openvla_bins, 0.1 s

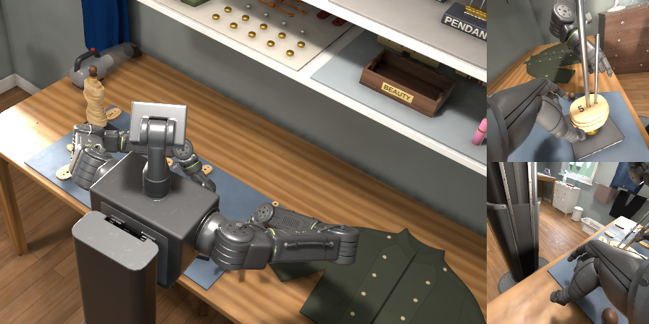R -49 308 1815, -20 93 32, -97 -23 8, 43, tips 12 1 104, 13 77 105, 6 37 62, -8 34 55, -18 33 50. L -135 145 1907, -19 94 29, -98 -21 5, 42, tips 12 -2 105, 13 -76 105, 5 -37 62, -8 -33 55, -18 -33 49. Base. Camera 1596, 11 -71 -70

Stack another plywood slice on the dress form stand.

128 128 128 128 128 128 136 128 128 128 128 128 128 128 128 128 128 128 128 128 128 128 117 125 130 142 128 125 133 128 128 128 128 128 128 128 128 128 128 128 128 129 128 129 128 128 128
